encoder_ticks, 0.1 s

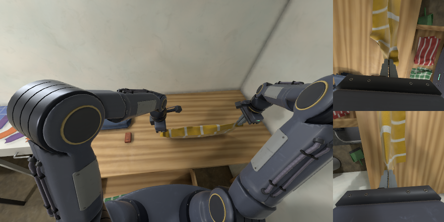R joints 7 20 -29 95 -2 54 -125, 430 -439 1030, 7 7 -99, 100 1 7, 2. L joints -52 38 -23 102 0 46 -58, 429 -25 1029, 7 -10 -99, -100 0 -7, 2. Torso joints 585. Base. Head -6 49. Camera 67 -9 1597, 65 -6 -76, -10 -100 0
2133,2272,1722,3132,2029,2664,630,2,1461,2484,1781,3205,2045,2568,1383,2,585,0,0,2048,1984,2603

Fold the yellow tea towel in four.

2088,2226,1725,3124,2004,2715,682,1,1455,2425,1769,3196,2021,2624,1380,0,585,0,0,2048,1984,2603
